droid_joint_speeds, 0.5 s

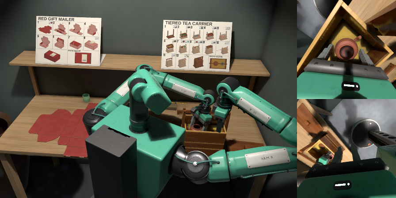R joints 125 61 -83 133 -53 104 -13, 338 -250 1138, 1 -1 -100, -100 -1 -1, 30. L joints 102 1 -103 84 -67 88 46, 508 -92 933, -19 13 -97, 55 83 0, 88. Torso joints 566. Base. Camera -591 -434 1868, 72 43 -55, 52 -85 1

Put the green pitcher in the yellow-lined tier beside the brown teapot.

[0.00, 0.00, 0.00, 0.00, 0.00, 0.00, 0.00, 0.73, 0.20, 0.07, 0.11, -0.04, 0.15, 0.23, -0.13, 0.28, 0.000, 0.000, 0.000, 0.000]
